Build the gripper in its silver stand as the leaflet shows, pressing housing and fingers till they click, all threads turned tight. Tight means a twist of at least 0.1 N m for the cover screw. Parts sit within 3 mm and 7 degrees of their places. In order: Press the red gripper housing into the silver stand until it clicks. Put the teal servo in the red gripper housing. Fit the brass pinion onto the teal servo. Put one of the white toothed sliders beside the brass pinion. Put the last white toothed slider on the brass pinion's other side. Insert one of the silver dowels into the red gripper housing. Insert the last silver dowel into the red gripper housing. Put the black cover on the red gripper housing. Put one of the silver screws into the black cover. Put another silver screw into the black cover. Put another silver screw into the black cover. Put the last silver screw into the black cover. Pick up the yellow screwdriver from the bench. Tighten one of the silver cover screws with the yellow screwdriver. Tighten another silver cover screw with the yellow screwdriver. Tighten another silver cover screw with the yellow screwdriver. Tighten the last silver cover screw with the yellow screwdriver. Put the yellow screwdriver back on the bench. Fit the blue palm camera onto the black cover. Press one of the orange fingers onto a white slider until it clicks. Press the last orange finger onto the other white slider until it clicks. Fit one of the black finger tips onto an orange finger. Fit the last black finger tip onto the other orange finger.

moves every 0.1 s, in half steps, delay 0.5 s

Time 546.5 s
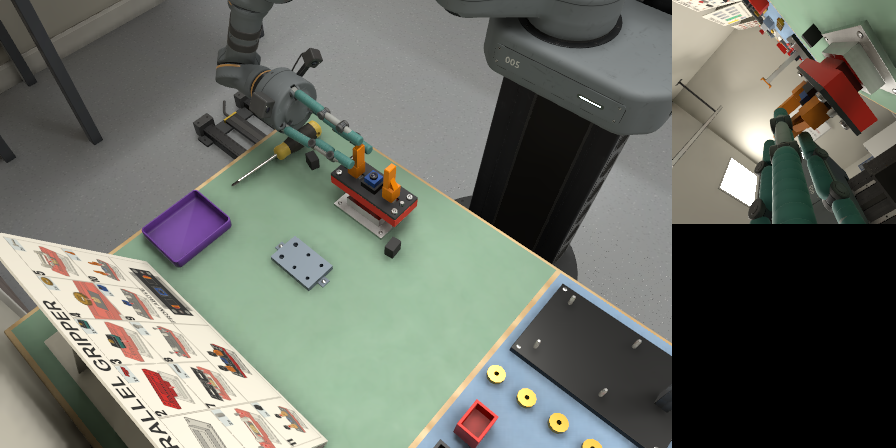C554 R500669404573498432502600500033e471617451

R478506520552502489500
R483526516564506486500
R486526513566510487500
R489522511567516489500e524436479
R489522511565518490500
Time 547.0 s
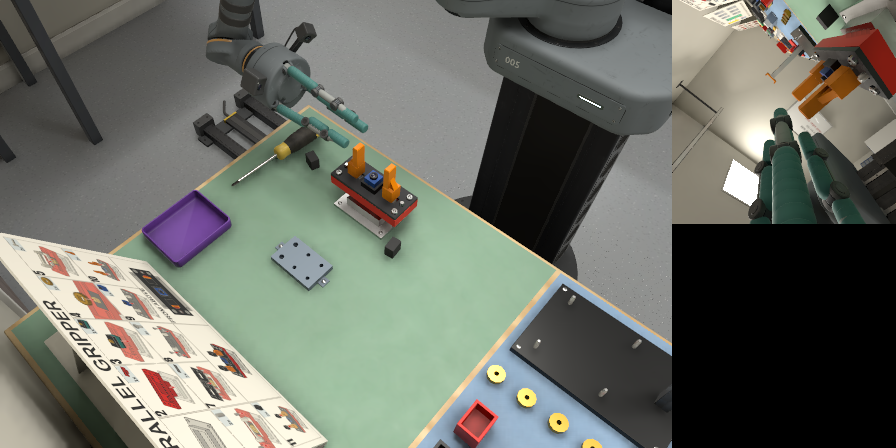C554 R497657407573502432502600505033e471606452

R489522509563522490500
R487522510564526492500
R488522512562530493500
R489522509560532494500
R487522510559534495500
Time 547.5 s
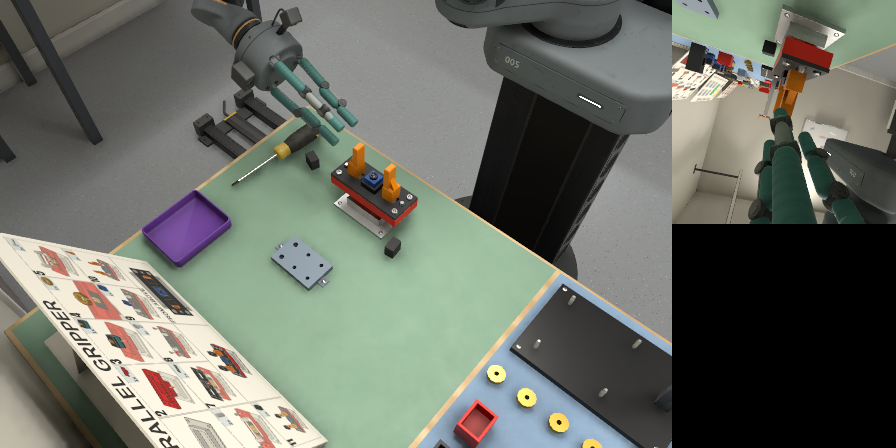C554 R493663411568534435516579559033e474591450

R486522513558538497500
R488520512555542501500
R488520512553544501500
R488520512550546505500
R488520512548548506500
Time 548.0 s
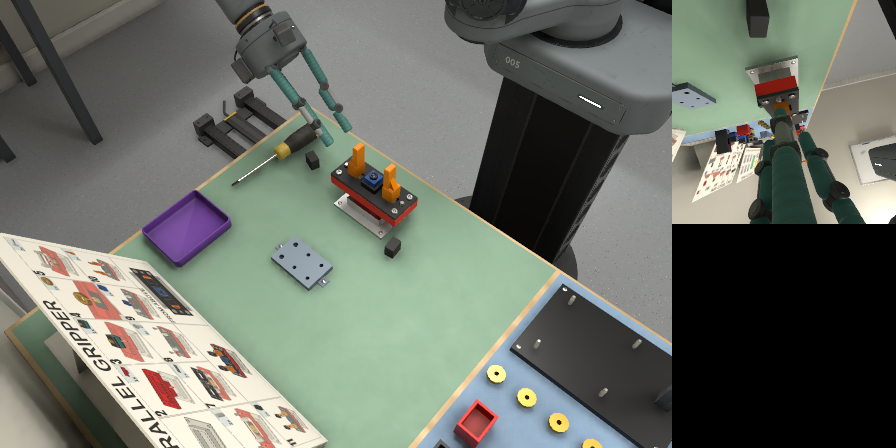C554 R490669413556564447540535585033e482576443

R488520512545550509500
R488518512544552512500
R486518513541554515500
R486518513537554517500
R487522514534554518500
